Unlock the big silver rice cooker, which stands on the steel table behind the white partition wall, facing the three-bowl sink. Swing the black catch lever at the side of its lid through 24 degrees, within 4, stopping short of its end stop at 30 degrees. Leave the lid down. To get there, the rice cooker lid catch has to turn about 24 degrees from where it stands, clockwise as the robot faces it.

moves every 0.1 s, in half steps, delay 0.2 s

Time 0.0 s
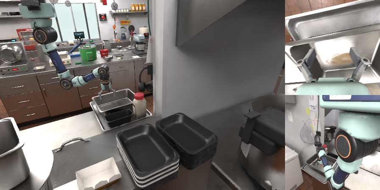C527 R419651536500600500594500535096e346615540

hold
R500496500
R500484500e500484500
R500468500e500466500
R500452500e502456499
R500448500e503458500
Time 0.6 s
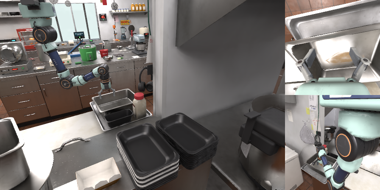C527 R418648536500600500594500535096e346614540

R500450500e503458500
R500458500e502458499
R500464500e500458500
R500460500e500458500
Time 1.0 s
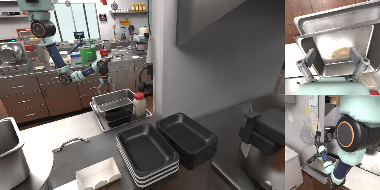C527 R418638536500600500594500535096e346605540

R500458500e500458500
R500460500e500458500
R500468500e497458500
R500484500e496472501
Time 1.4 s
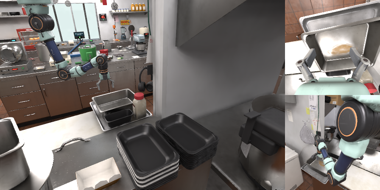C527 R418629536500600500594500535096e346596540

hold
hold
hold
hold
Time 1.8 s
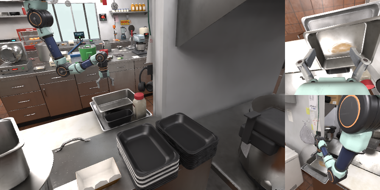C527 R418626536500600500594500535096e345590540

R517488483504486495476
R535476463509472491500
R543472453509468489500
R538472454508468487500
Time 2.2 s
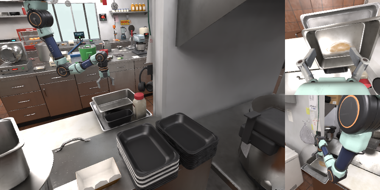C527 R421624534502600502591497541092e346590540

R535468449507466485500
R534466447504466485500
R532466444503468483500
R529468443500468483500
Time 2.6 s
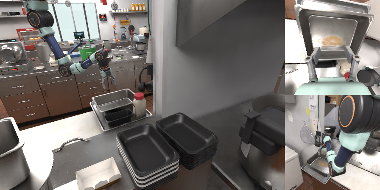C527 R429618523510599510577486562072e353588535

R526466440499468481500
R524464440497468482500
R520462435496468481500
R519462436495470482500
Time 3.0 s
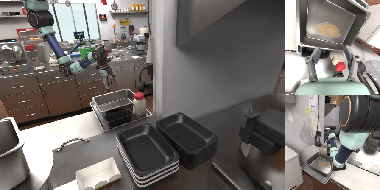C527 R435611511520597514558476578072e358585529

R515460434493470480500
R513460435492470481500
R508460431491470480500
R506460435489472481500
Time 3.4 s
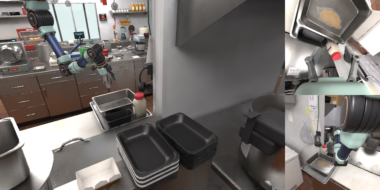C527 R439602497530594517535473590072e362582522

R502458433486474480500
R499458432486474480500
R495458433485472481500
R494456431482472481500
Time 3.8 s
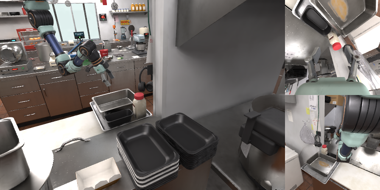C527 R440593483540590517511477597072e364579514

R490458434482474481500
R487458433483476483500
R485460440482478485500
R486464449482482485500
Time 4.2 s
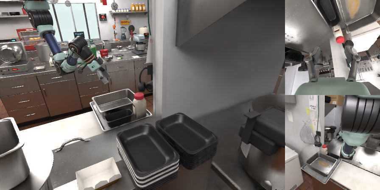C527 R439584468549586515488489599072e364576506

R492480471490490492500
R498494490496496498500
hold
hold
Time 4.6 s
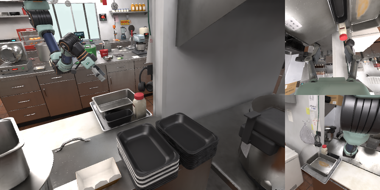C527 R437578459554583513477500597072e363573500

hold
R500500500 B503501501
B509503502
B516505503
B522507504
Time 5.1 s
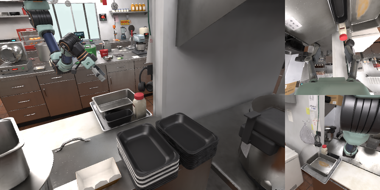C527 R437578459554583513477500597072e364573499

B528510505
B534512506
B540513507
B545515508
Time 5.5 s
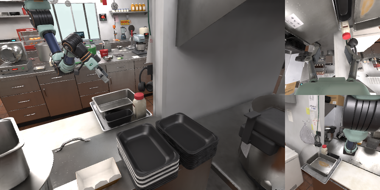C527 R444578453554583513476500597072e370573493

B550517509
B555519511
B559520511
B562521512
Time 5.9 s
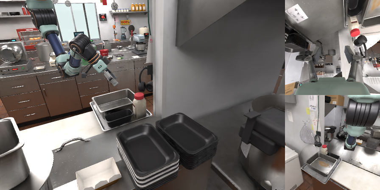C527 R458578441554583515474500596072e383573478

B564522512
B568523513
B568523512
B570524513
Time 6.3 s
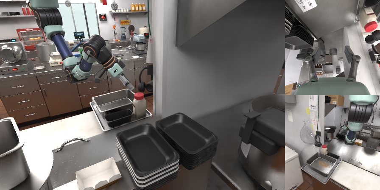C527 R479578424553583517470500595072e403573459

B571525513
B571524513
B569524513
B569524513
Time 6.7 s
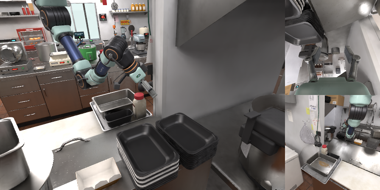C527 R504578406553583519466500594072e426573438

B566523513
B563521512
B562521512
B558520511
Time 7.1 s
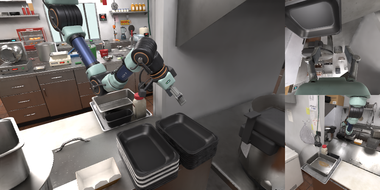C527 R528578389552583521463500593072e450573418

B553518510
B549516509
B545515508
B538513507
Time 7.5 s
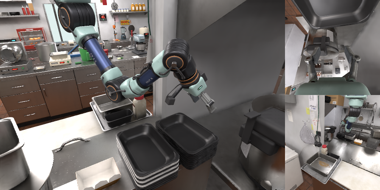C527 R550578375551583522460500592072e470573402

B532511506
B527509505
B521507504
B514505503
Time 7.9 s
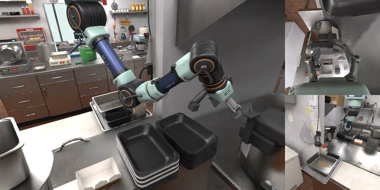C527 R565578366550583523458500591072e485573391

B508503501
hold
hold
hold
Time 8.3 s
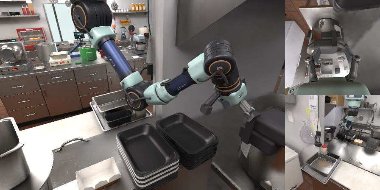C527 R571578363550583524457500590072e491573387

hold
R523512514494500511486
R545526529490500524500
R554530536488502529500
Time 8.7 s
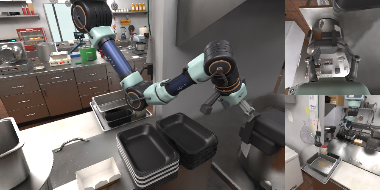C527 R571578363550583524457500590072e491573387

R550532531485502530500
R550532531485500530500
R544532527485502532500
R538532523485502532500
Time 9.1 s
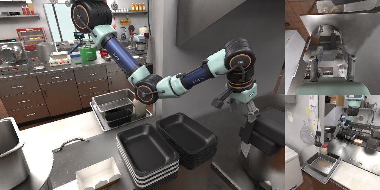C527 R581585369533593516458499591058e502567391

R535530520485502530500
R529528516488500523500
R524524511491500515500
R513514505495500509500
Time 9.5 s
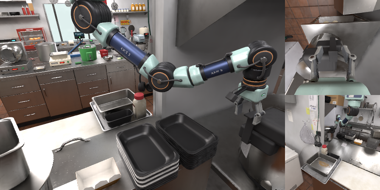C527 R589592374511599506459499591058e514556395

R505504502
hold
hold
R500500500499500498460
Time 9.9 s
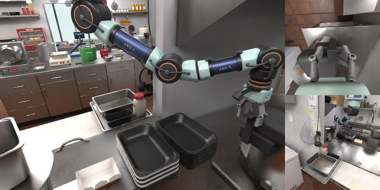C527 R592595376503600502459500591058e519550397

R500500500500500500460
R500500500500500500460
hold
hold
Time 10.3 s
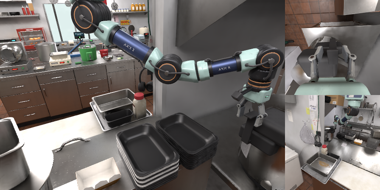C527 R592595376503600501459500591058e519550397

hold
R500500500500500500460
R500500500500500500460
hold
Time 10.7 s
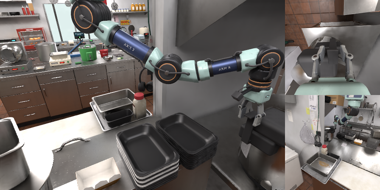C527 R592595376503600501459500591040e519550397

hold
R497502497501500497500
R491506495503500492500
R483510492507500486500
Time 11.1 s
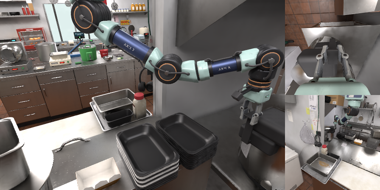C527 R592595376503600501459500591028e519550397

R473516488509500481500
R463524483510500476500
R464528482514500470500
R475524487514500472500
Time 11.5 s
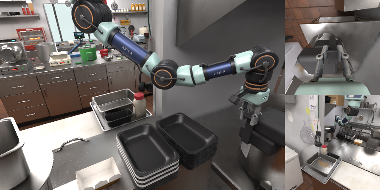C527 R591596375513599506459500591028e513557396

R477524488511500476500
R481520491508500479500
R486516493506500484500
R491512495504500490500
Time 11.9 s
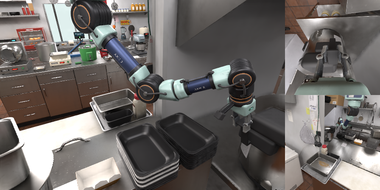C527 R584601372533593515459500591028e499570395

hold
hold
hold
R502500499500500500534
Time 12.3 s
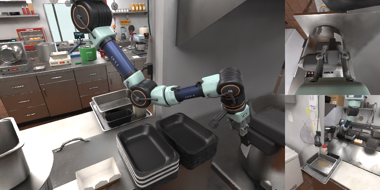C527 R582603371541589518459500591028e494574395

hold
hold
hold
hold
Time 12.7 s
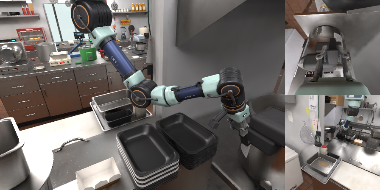C527 R582603371541589518459500591035e494574395

hold
R493488499
R482466493503500497500
R473446488503500492500
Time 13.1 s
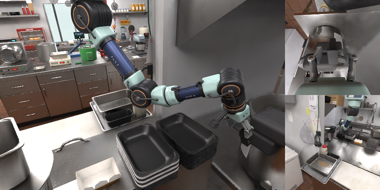C527 R582603371541589518459500591062e494574395

R468434485505500491500
R466432486505500491500
R468434485503500492500
R476454490504498494500
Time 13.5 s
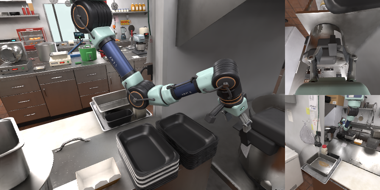C527 R577593369545587520459500591062e491575393

hold
R497496499
R501500502500500500500
hold
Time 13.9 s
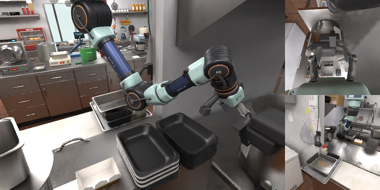C527 R572583366549584522459500591062e490575390

hold
hold
hold
hold
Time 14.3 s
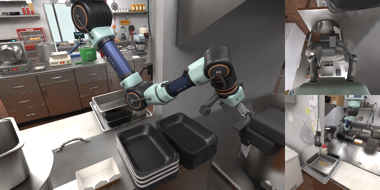C527 R572583367549584522459500591062e490575390

hold
hold
hold
hold
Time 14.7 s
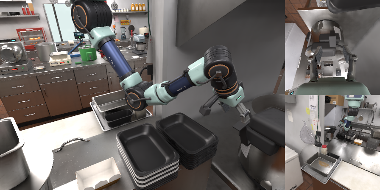C527 R572583367549584522459500591062e490575390

hold
hold
hold
hold
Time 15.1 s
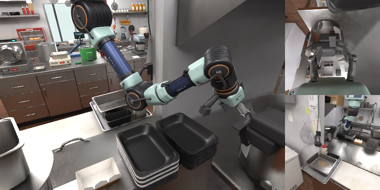C527 R572583367549584522459500591062e490575390

done
